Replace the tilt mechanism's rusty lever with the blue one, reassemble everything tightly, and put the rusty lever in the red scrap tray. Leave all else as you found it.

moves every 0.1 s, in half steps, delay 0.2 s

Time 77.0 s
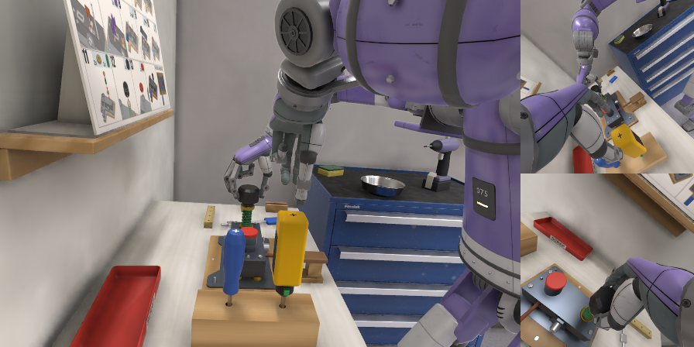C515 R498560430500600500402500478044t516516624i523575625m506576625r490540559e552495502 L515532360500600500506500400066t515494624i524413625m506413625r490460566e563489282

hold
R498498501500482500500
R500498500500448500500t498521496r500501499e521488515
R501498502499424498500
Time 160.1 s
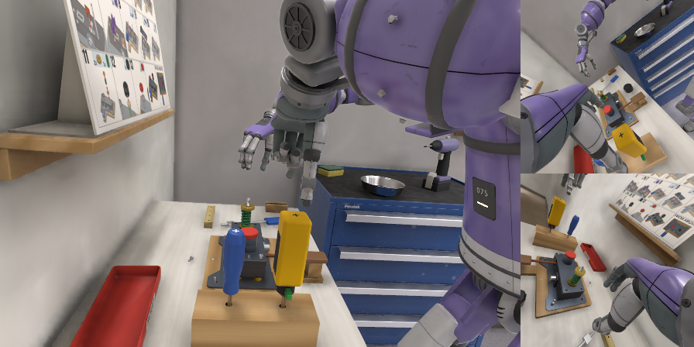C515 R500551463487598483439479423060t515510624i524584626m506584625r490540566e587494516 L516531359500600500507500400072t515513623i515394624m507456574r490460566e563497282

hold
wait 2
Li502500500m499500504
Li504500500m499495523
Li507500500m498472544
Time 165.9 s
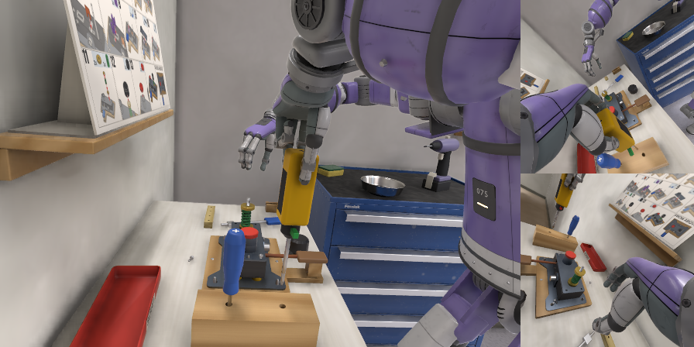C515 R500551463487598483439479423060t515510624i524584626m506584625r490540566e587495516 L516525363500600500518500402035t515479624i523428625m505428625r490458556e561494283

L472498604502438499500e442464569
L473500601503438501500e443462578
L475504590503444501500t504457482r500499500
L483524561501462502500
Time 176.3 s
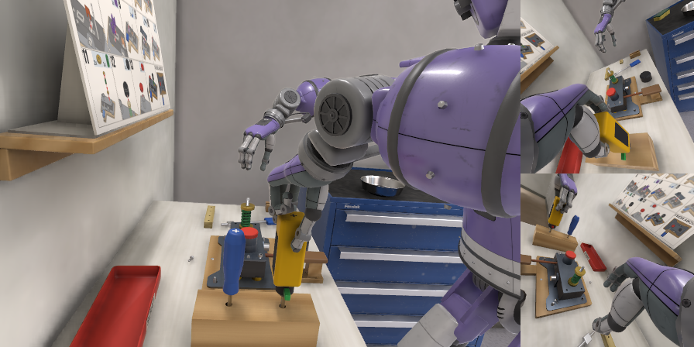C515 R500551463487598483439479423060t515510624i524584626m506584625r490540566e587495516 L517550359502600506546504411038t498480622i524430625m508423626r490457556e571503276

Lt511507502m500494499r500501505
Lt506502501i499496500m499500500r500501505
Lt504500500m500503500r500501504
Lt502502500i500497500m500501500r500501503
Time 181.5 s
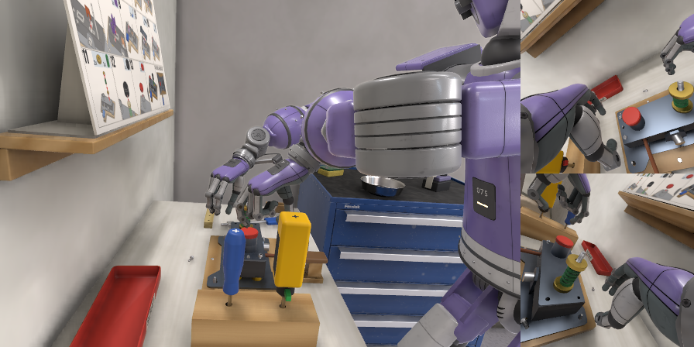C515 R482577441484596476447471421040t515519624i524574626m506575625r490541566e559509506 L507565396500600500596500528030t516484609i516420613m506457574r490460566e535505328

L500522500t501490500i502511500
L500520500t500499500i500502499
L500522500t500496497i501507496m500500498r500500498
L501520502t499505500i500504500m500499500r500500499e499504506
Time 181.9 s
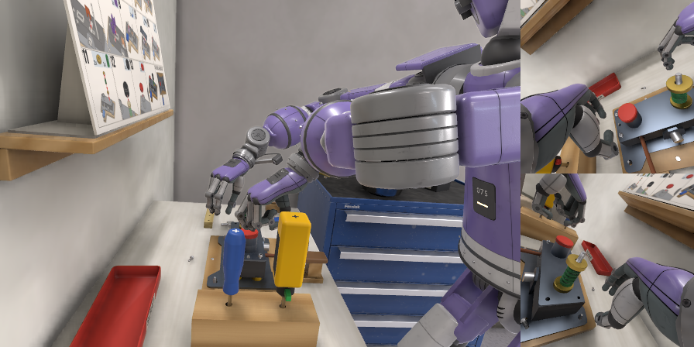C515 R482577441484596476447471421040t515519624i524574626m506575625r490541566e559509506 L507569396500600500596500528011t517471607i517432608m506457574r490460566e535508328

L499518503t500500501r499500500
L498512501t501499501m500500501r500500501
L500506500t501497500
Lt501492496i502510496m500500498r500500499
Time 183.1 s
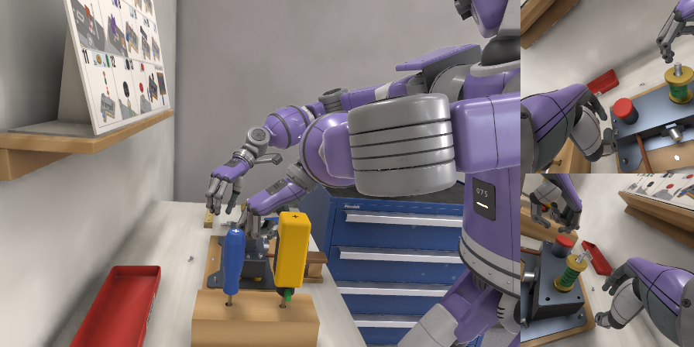C515 R482577441484596476447471421040t515519624i524574626m506575625r490541566e559509506 L507574396500600500595500530008t518469606i518436608m506457574r490460567e536511329

L501524497499478498500
L501524497500484500500
L502520499500492500500
L500518500
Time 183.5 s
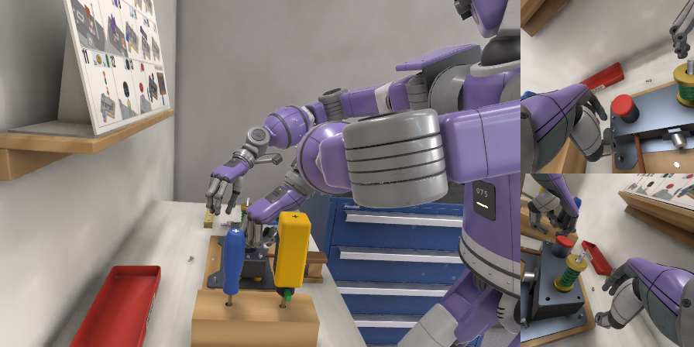C515 R482577441484596476447471421040t515519624i524574626m506575625r490541566e559509506 L507579396501600500591499542008t518469606i518436608m506457574r490460567e536514332

L500512500
hold
hold
hold
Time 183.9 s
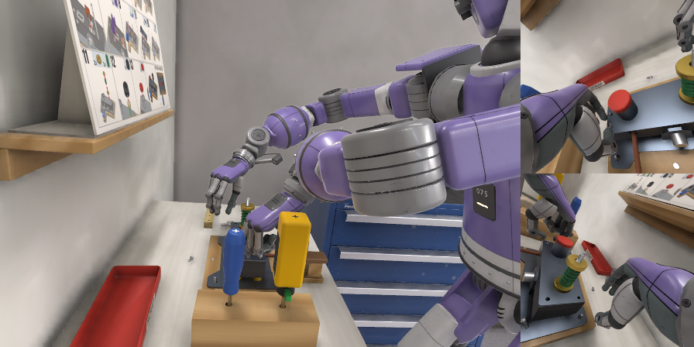C515 R482577441484596476447471421040t515519624i524574626m506575625r490541566e559509506 L507582396500600500589500545008t518469606i518436608m506457574r490460567e536517334

L498502501
L498504501
L500506500
L500506500
L499506498
L500506500
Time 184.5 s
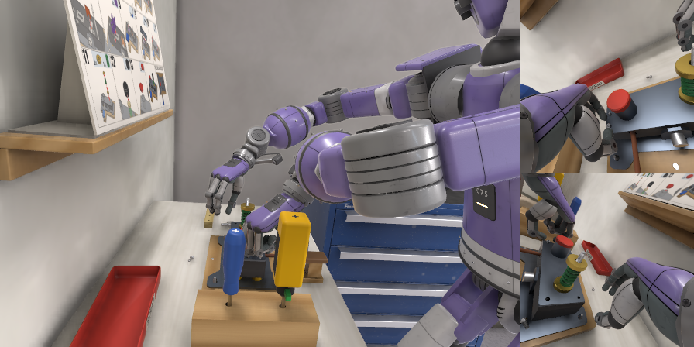C515 R482577441484596476447471421040t515519624i524574626m506575625r490541566e559509506 L507582396500600500590500544008t518469606i518436608m506457574r490460567e537517334

L500506500
hold
hold
hold
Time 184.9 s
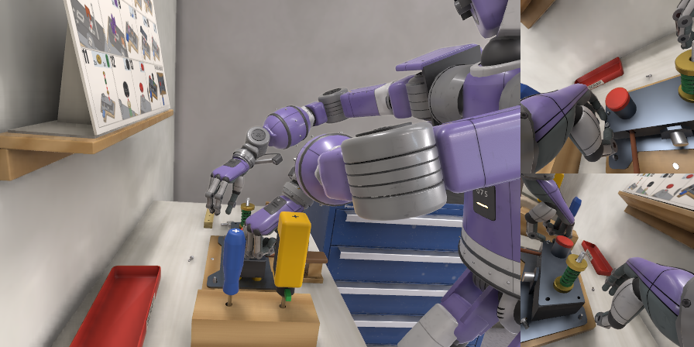C515 R482577441484596476447471421040t515519624i524574626m506575625r490541566e559509506 L507584396500600500590500544008t518469606i518436608m506457574r490460567e537518334

Lt500495500i501505500
hold
Li501505500
Li500505500
Lt500499500i500505500
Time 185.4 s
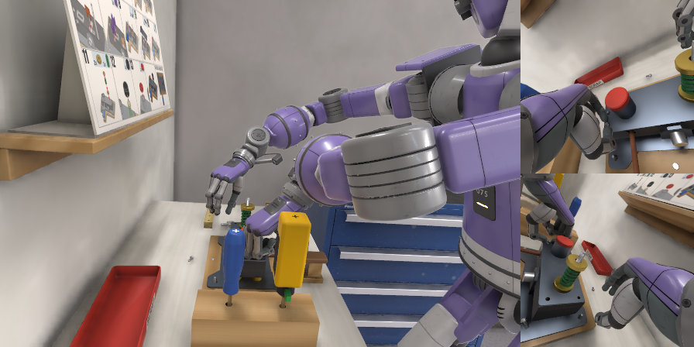C515 R482577441484596476447471421040t515519624i524574626m506575625r490541566e559509506 L507584396500600500590500544001t518465606i519441608m506457574r490460567e537518334

Lt500499500i500505500
Lt500501499i500502499
Lt500498498i501504497m500500498r500500498
Lt501495496i502506495m500500497r500500497
Lt501494497i502507496m500500497r500500497
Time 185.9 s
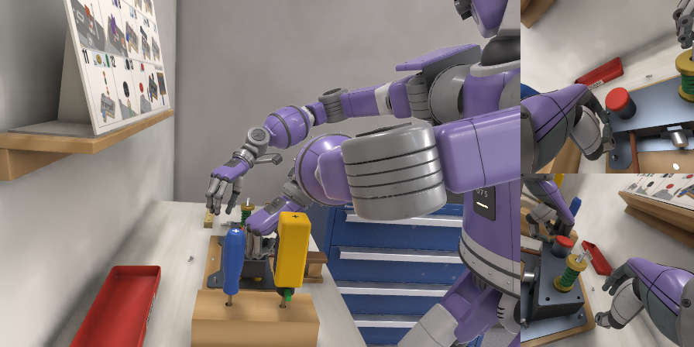C515 R482577441484596476447471421040t515519624i524574626m506575625r490541566e559509506 L507584396500600500590500545000t518465607i518444609m506457574r490460567e537518334

Lt501493497i501508496m500500497r500500497
Lm500500497r500500497
Lm500500497r500500497
Lm500500497r500500497
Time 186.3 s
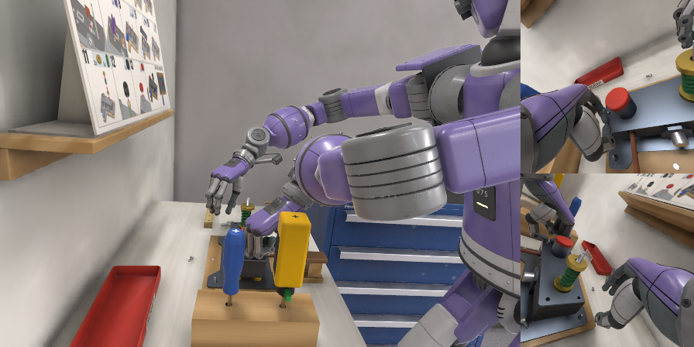C515 R482577441484596476447471421040t515519624i524574626m506575625r490541566e559509506 L507584395500600500590500545000t518464605i520445608m506457571r490460563e537518334

hold
Lm500500497r500499497
hold
Lm500500497r500499498
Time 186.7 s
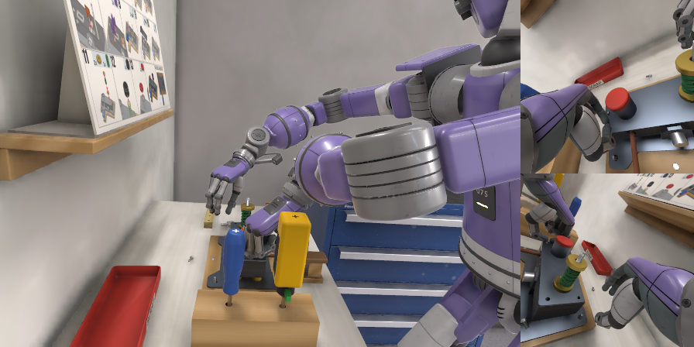C515 R482577441484596476447471421040t515519624i524574626m506575625r490541566e559509506 L507584396500600500590500545000t518464606i519445608m506457567r490460559e537518334

L500500500
L500498500m500499498r500499499
hold
L500498500
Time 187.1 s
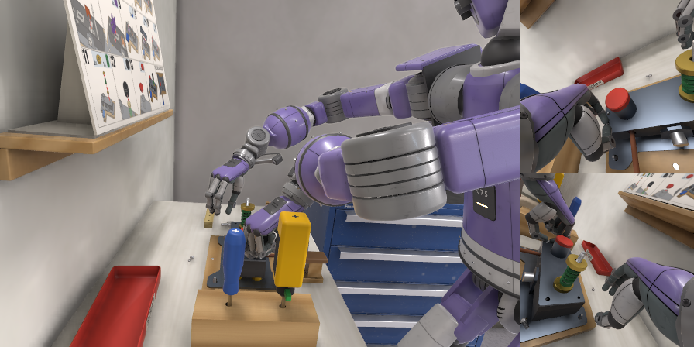C515 R482577441484596476447471421040t515519624i524574626m506575625r490541566e559509506 L507584396500600500590500544000t518464606i519445608m506457564r490458557e537518334

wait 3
L500498500
L500496500
hold
hold
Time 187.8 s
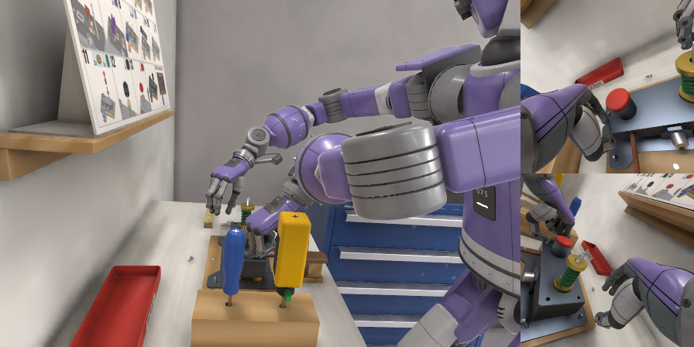C515 R482577441484596476447471421040t515519624i524574626m506575625r490541566e559509506 L507583396500600500590500544000t518464606i519445608m506456563r490458556e537518334

hold
hold
hold
hold
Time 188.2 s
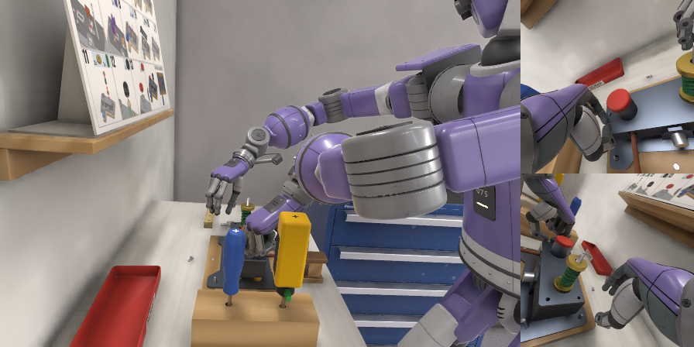C515 R482577441484596476447471421040t515519624i524574626m506575625r490541566e559509506 L507583395500600500590500545000t518464606i519445608m506456563r490458556e537518334

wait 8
L501502502
Le498494504
L501504502
Lt501496498i502506496r500499500
L500502500t500499500i500502499r500499500
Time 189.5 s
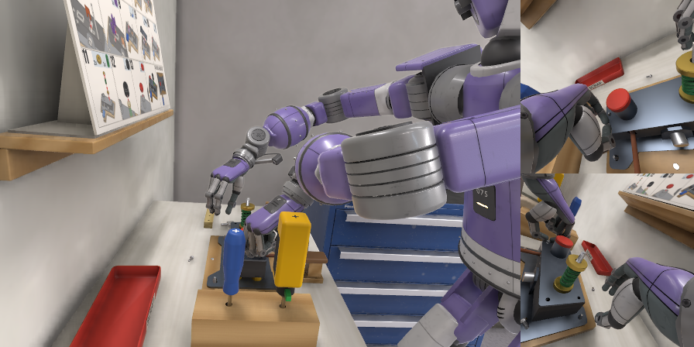C515 R482577441484596476447471421040t515519624i524574626m506575625r490541566e559509506 L507583396500600500590500545000t518464606i519445608m506456563r490458556e537517334

Lt500501500i500499500r500501500
Lt500502500r500501500
Lt500503500i499498500
Lt500503500i499497500
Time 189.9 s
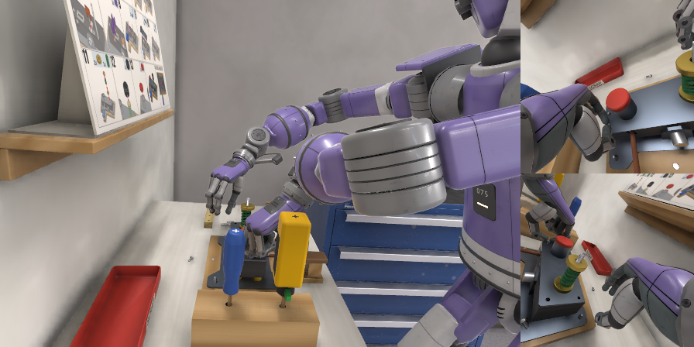C515 R482577441484596476447471421040t515519624i524574626m506575625r490541566e559509506 L507583396500600500590500544000t517464606i519445608m506456563r490457556e536517334

Lt500505501i499493500m500500502r500500502
L500500500t500503501m500501506r500501505
Lm500502507r500502506
Lm500501507r500501506
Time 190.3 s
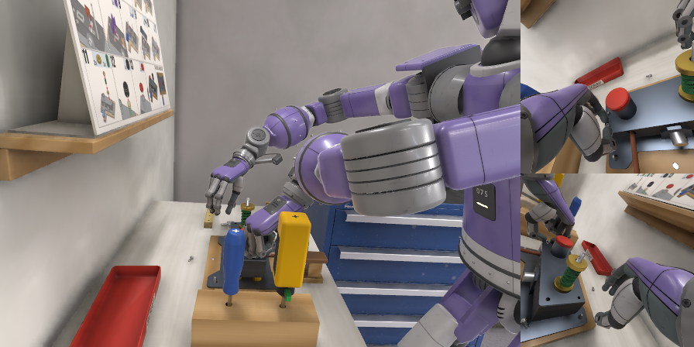C515 R482577441484596476447471421040t515519624i524574626m506575625r490541566e559509506 L507584396500600500590500544004t517468606i518441608m506456563r490458557e536517334

Lm500500505r500501505
Lm500499504r500500503
hold
L500494500r500500501
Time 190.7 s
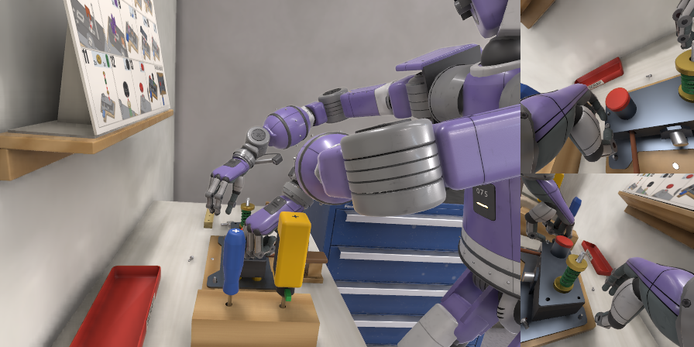C515 R482577441484596476447471421040t515519624i524574626m506575625r490541566e559509506 L507584396500600500590500544007t517469606i518437608m506457572r490460564e536517334

L500488500
L500482500
L500478500
L500466500
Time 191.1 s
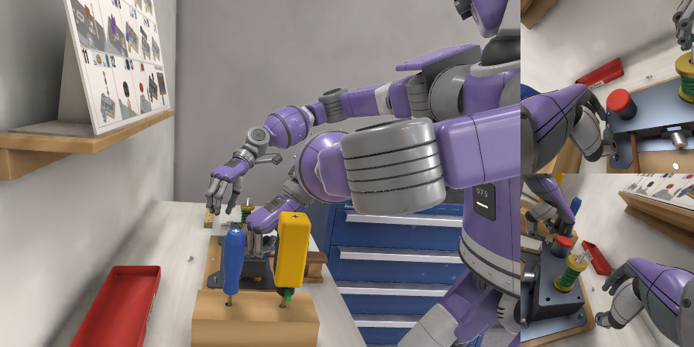C515 R482577441484596476447471421040t515519624i524574626m506575625r490541566e559509506 L507582396500600500590500545008t517469606i518437608m506457574r490460566e536517334

L500456500
L500446500
L500446500e494468499
L500458500e494472499
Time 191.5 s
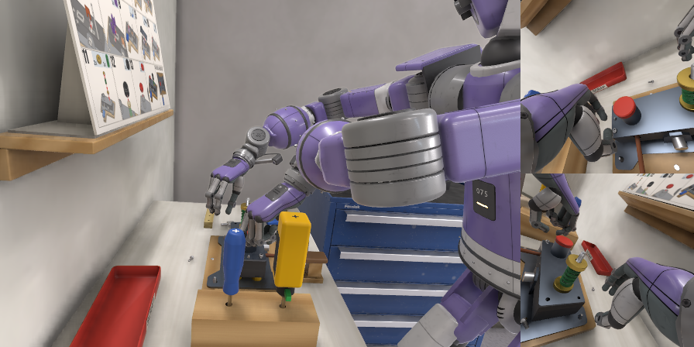C515 R482577441484596476447471421040t515519624i524574626m506575625r490541566e559509506 L507576396500600500590500545008t517469606i518437608m506457574r490460566e536514333

L500472500
L500488500
hold
hold
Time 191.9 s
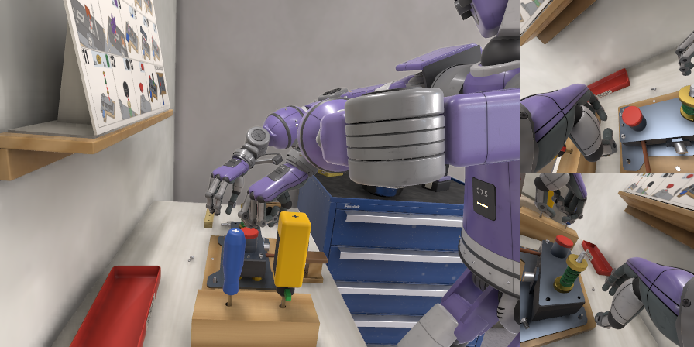C515 R482577441484596476447471421040t515519624i524574626m506575625r490541566e559509506 L507567396500600500590500544008t517469606i518437608m506457574r490460566e535509332

hold
Lt501503504i500496505m500500504
Lt501514514i500483515m499496522
Lt500527518i502469517m498475543
Lt500536511i503468509m499445544
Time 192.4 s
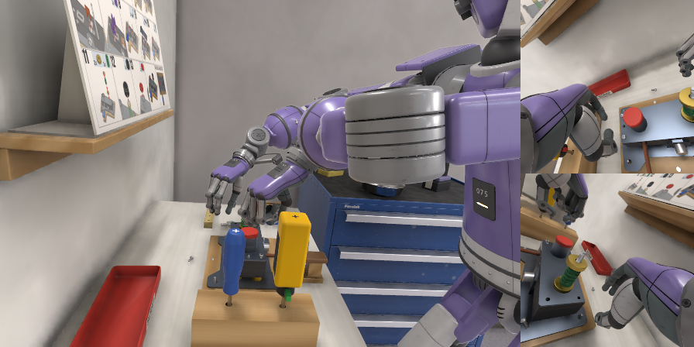C515 R482577441484596476447471421040t515519624i524574626m506575625r490541566e559509506 L507566396500600500590500545011t518471609i517434612m506457577r490460566e535508332

Lt498528503i506477501m500448527
Lt497515498i505489498m502462507
Lt497506499m502484500
hold
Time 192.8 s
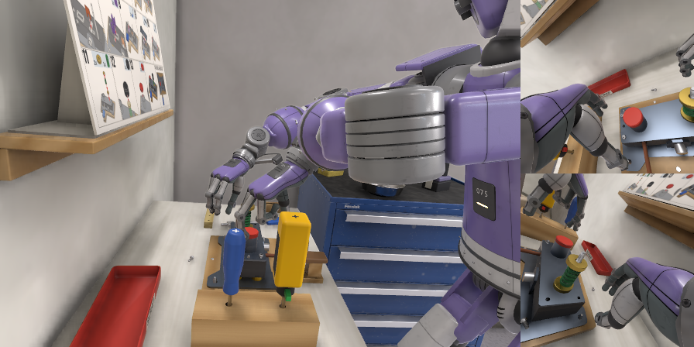C515 R482577441484596476447471421040t515519624i524574626m506575625r490541566e559509506 L507566396500600500590500545094t517509624i522396625m505404626r490460566e535508332

R499498503 L500498500t500494502i500503501m500503500
R501492509 L499496503500506500500t500488502i500509501m500510500
R501484521 L496492505500516500500t500486501i500512501m500511500
R505472537 L493484507500532500500t500490500i500511500m500511500
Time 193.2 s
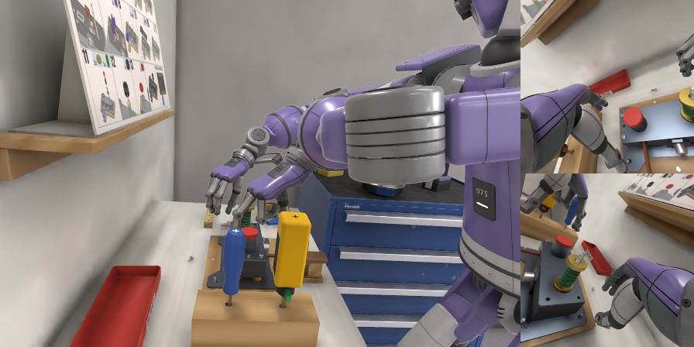C515 R482576442484596476447471421040t515519624i524574626m506575625r490541566e559509506 L507566396500600500590500544096t515509624i524397625m506397626r490460566e535508332

R512462552500498500500 L490478511500546500500t500493499i500510500m500511500
R534462556503494498500 L488476515501556502500t500490500i500510500m500512500e504468466
R560472552505490497500 L488480518501564502500t500495500i500501500m500502500e507470462
R581482540508486497500 L487486516500566500500t501481498i500508499m500508498r500499498e509478458
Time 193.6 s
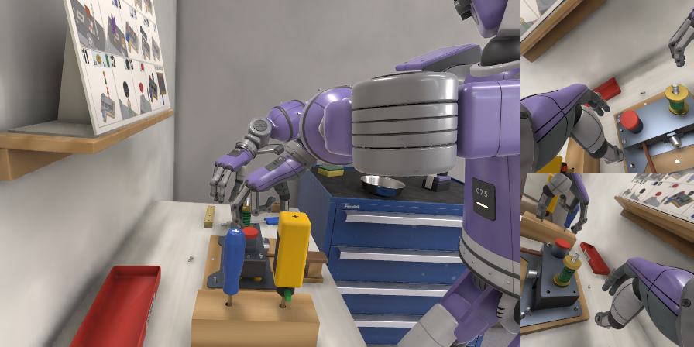C515 R484570450484596476447471420040t515519624i524574626m506575625r490541566e564506509 L505563398500600500598500520067t515495625i524412626m506412626r490460566e535505329

R596492526511482495500 L490496511500566500500t500498500i500503500m500503500r500499500e510486460
R599496505513476494500 L490498511500564500500t500501500i500504500m500503500r500500501
R599500483513472494500t500497500i500503500m500503500 L490502511500566500500
R596502461513468494500t500495500i500505500m500505500 L489502512502566499500
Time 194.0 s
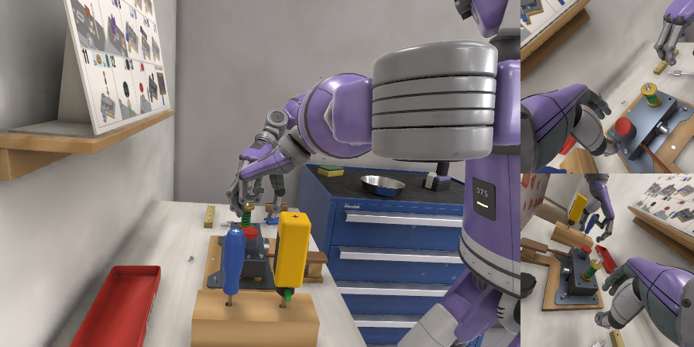C515 R501567458489598481456478413040t515519624i524574626m506575625r490541566e577500514 L503560401500600499596500473049t515483624i524419626m506419625r490459565e536500321

R587504443513466494500 L490504511502564499500
R576506429515466493500 L491504508500560500500e503486491
R562508419513468494500 L491504508500552500500e500486500
R549510406509472496500 L493504507500540500500e499492503
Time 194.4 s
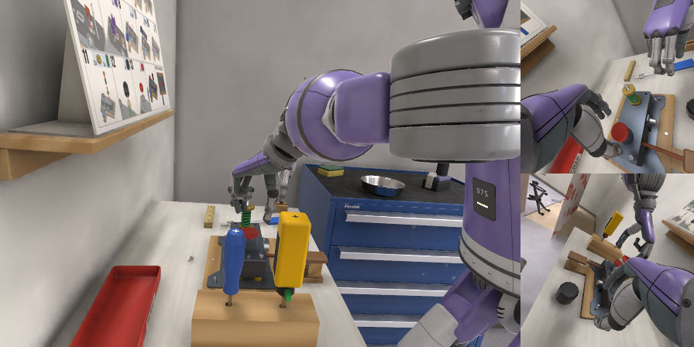C515 R521567449496599489477488403049t515515624i524579626m506579625r490541566e583496516 L501561403500600499574500432053t515487625i524419626m506419625r490460567e538499315

R534510402506478498500 L496502505502524499500e498498504
R522510398507482500500 L498502501500512500500
R513512399506482501500e411538458 L500500500
R509510401504484499500
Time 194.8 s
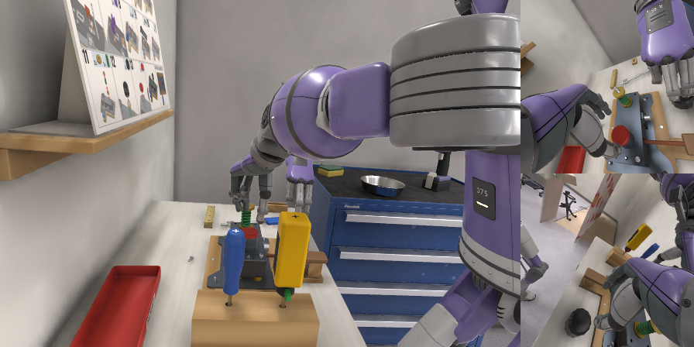C515 R530570430500600496495496400050t515515624i524579625m506579625r490541566e574501513 L500561405500600500555500416053t515487625i524419626m506419625r490460567e538497316

R507510415504486499500 L500500500
R505506442502490499500
R504504462500494500500
R502502484
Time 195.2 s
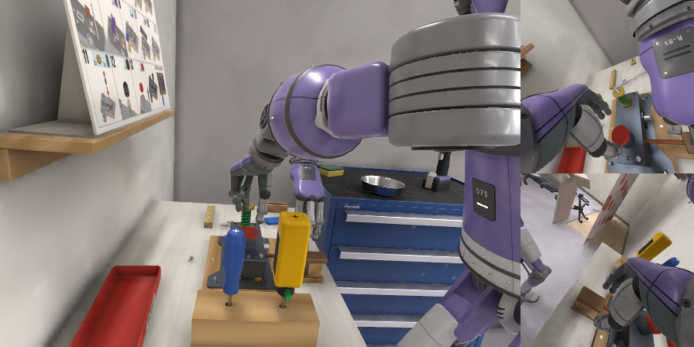C515 R532572411500600500506500400050t515515624i524579625m506580625r490541566e556509503 L500561405500600499554500416053t515487625i524419626m506419625r490460567e538497316

hold
R500500500
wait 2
Le499472506
Le496442517
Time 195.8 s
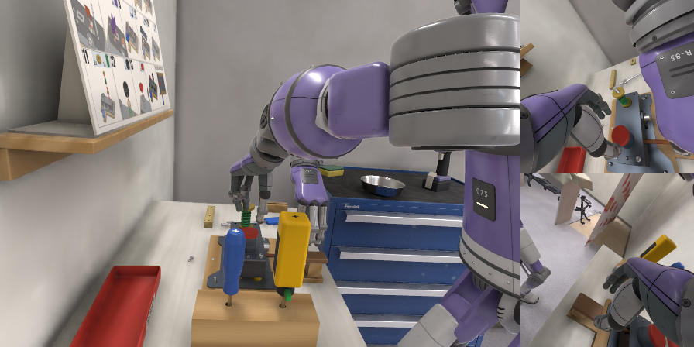C515 R532572407500600500508500400050t515515624i524579625m506580625r490541566e551511500 L500561405500600499554500416053t515487625i524419626m506419625r490460567e538497316

Le496426524
Le498426530
Le501428535
Le505428540
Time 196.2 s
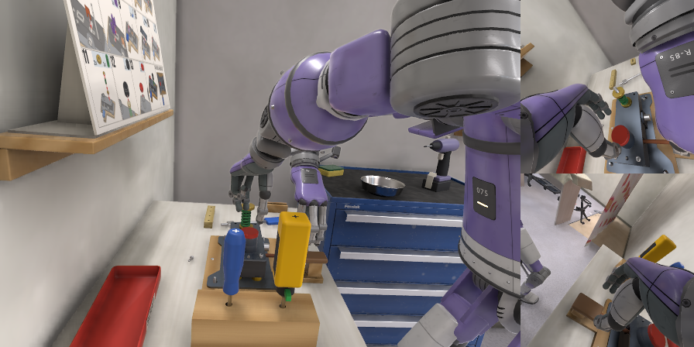C515 R532572407500600500508500400050t515515624i524579625m506580625r490541566e551511500 L500561405500600499554500416053t515487625i524419626m506419625r490460567e537487319

Le504438543
L500502500e504464531
Le502486513
hold
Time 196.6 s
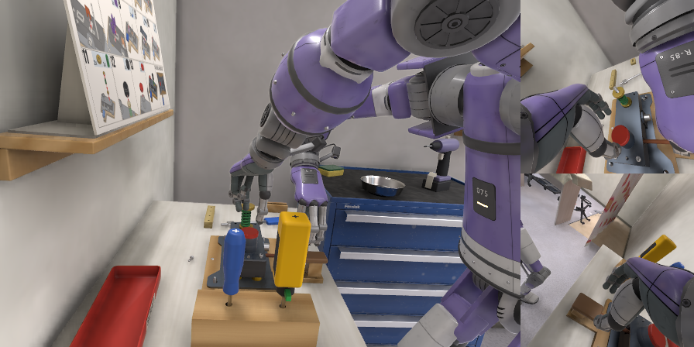C515 R532572407500600500508500400050t515515624i524579625m506580625r490541566e551511500 L500561405500600500554500416053t515488625i524419626m506419625r490460567e538473327

hold
hold
R500510500
R500520500
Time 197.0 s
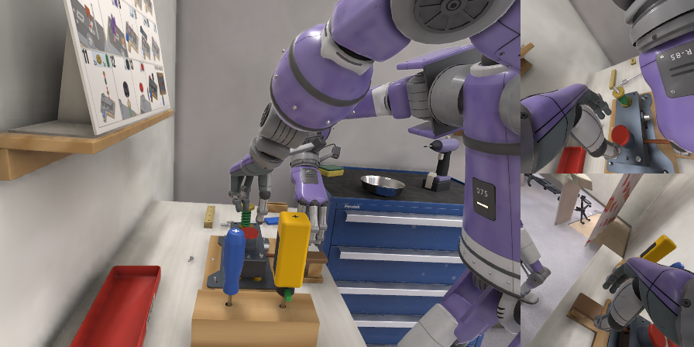C515 R532572407500600500508500400050t515515624i524579625m506580625r490541566e551511500 L500561405500600499554500416053t515488625i524419626m506419625r490460567e538471328

R500536500
R500546500
R500546500
R500534500
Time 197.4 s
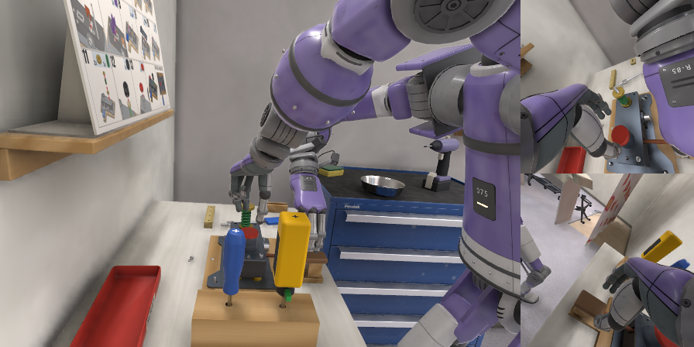C515 R532577407500600500508500400050t515515624i524579625m506580625r490541566e551513500 L500561405500600499554500416053t515488625i524419626m506419625r490460567e538471328

R500524500
R502518499
R500512500
hold
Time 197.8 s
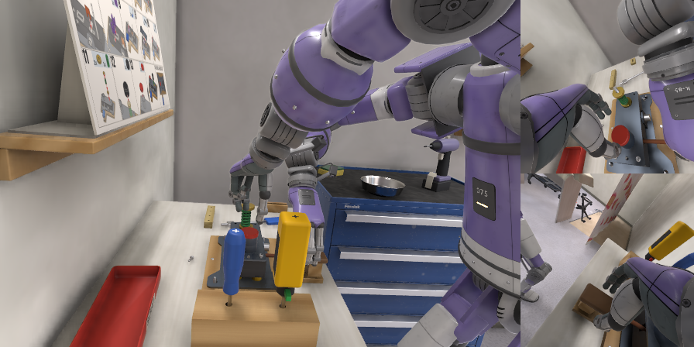C515 R532584407500600500508500400050t515515624i524579625m506580625r490541566e551516498 L500561405500600499554500416053t515488625i524419626m506419625r490460567e538471328

hold
Rt500504500i500497500m500498500
Rt500506500i500495500m500495500
Rt500506500i500495500
Rt500504500i500495500m500495500
